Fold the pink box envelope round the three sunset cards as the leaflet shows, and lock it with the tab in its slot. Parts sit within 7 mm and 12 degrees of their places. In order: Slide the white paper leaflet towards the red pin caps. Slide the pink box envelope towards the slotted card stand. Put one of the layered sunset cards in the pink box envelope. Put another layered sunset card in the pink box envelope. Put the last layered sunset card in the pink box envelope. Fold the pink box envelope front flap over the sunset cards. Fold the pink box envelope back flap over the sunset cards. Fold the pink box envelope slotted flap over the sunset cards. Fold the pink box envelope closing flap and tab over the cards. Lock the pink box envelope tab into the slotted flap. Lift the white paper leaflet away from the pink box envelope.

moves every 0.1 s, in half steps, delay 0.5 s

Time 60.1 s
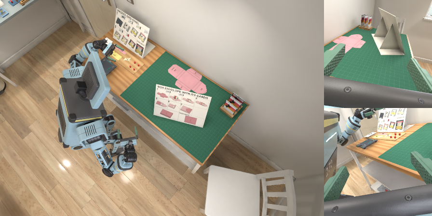C566 R412848365480507598598509519110e373900300 L389832517586507449449508415110e277867533

hold
B501499501
B502495504
B504491507
B506486511
B508481515
B510477518
B511474521
B512472523
B514469526
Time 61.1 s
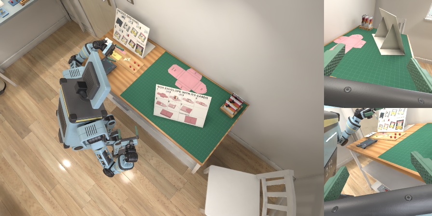C566 R415848365479507597597509521110e378900299 L389832517587507450450508414110e277868530

B516467527
B516465528
B516464529
B516464530
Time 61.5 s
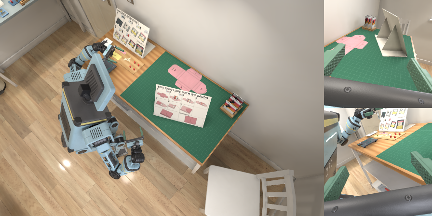C566 R425848363473507596596509526110e393900294 L391832513589507455455508411110e277868519

B516464530
B516465529
B516466528
B515468526
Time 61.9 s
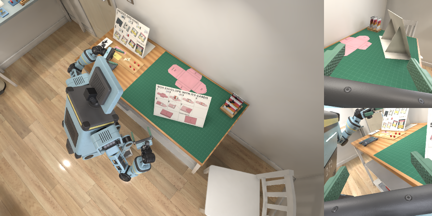C566 R440848362465507593593509534110e414900290 L393832508593507463463508408110e280868504

B513470524
B511473521
B510477519
B509481516
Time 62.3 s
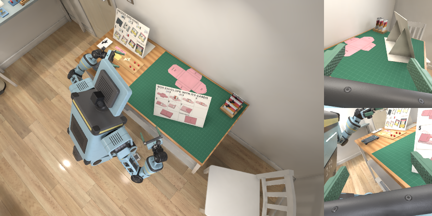C566 R456848361456507590590509543110e436900288 L396832503596507472471508405110e283868489

B507485513
B505489509
B503493505
hold
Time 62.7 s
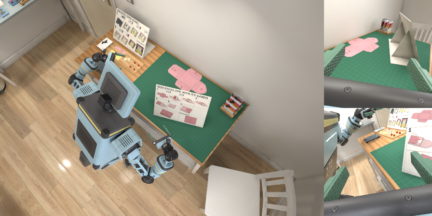C566 R469848362450507586587509549110e453900288 L399832499597507479478508403110e287868478

hold
hold
hold
hold
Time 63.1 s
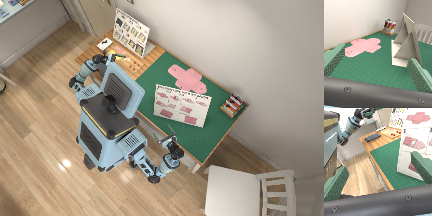C566 R475848363447507585585509552110e461900288 L400832498598507482482508402110e289868473

L528490499497504503497
L552482497494506503492
L548484496494504503500
L534490496497502503500e502444524
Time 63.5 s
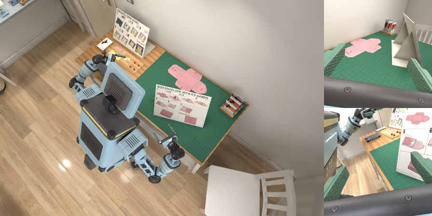C566 R475848363447507585585509552110e461900288 L400832498598507482482508402110e289867473

L527492498497502503500
L525492499496504502500
L525490499
L525492499499502501500
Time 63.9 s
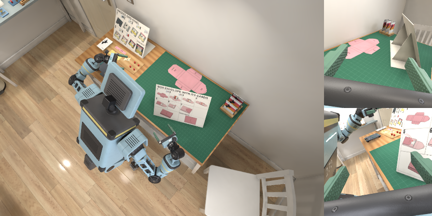C566 R475848363447507585585509552110e461900288 L407830497597508479479505402102e291858480

L524492498497502503500
L524490498496502502495
L532488495494504503500
L541488489496504504500e556538528
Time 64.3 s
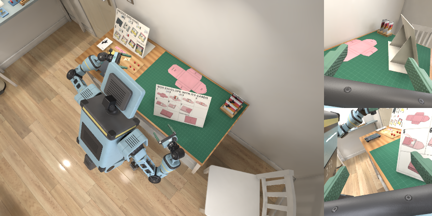C566 R475848363447507585585509552110e461900288 L413828497597509476476502403102e292847484

L545486488496504504500e562540528
L546486486494504503495e564534525
L559480473493506504500e577520529
L574474457493508507495e593506533
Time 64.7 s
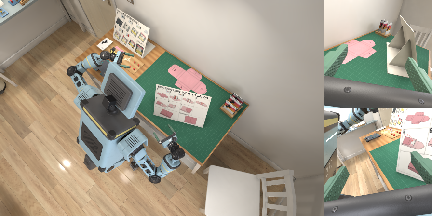C566 R475848363447507585585509552110e461900288 L419826496596510474474499403097e298846488

L581472444493508510500
L579474437492508509495
L573476432490508510500
L570478429492508512494
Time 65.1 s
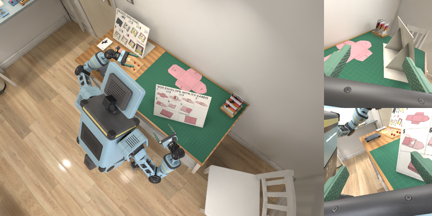C566 R475848363447507585585509552110e461900288 L429823493595512470471495405092e313853495

L569482425493508513500
L569486422493508513493
L570490426492506514500
L575492433492506514494
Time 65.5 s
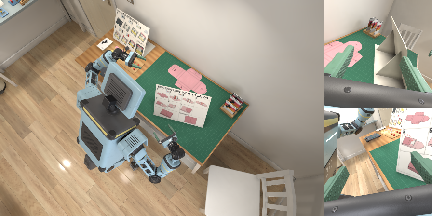C566 R475848363447507585585509552110e461901288 L447817480591517463465487407082e335851500

L581494441493506516500
L588496445493506519497
L591500451495504520500
L591500457495502520500
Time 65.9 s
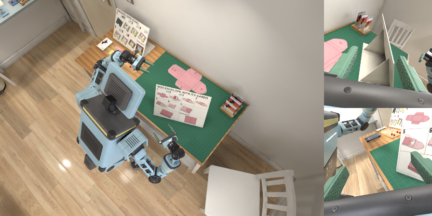C566 R475848363447507585585509552110e461901288 L462813463587524456461478411069e356845501

L591500459493502521500
L591502459495500523500
L592504461495498523500
L594508462495496523496
